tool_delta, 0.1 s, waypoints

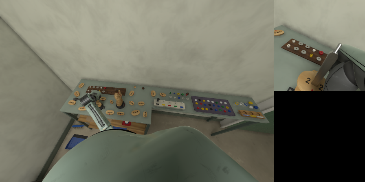R -398 753 449, -25 97 3, 13 0 99, 36, tips 21 15 148, 19 86 150, 8 54 77, -13 51 68. Base. Head -40 54. Camera 886, 0 81 59, 100 0 0

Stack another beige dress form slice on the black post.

R488501545499496501485t500508499i501492499m500499500r500499500 B500500500
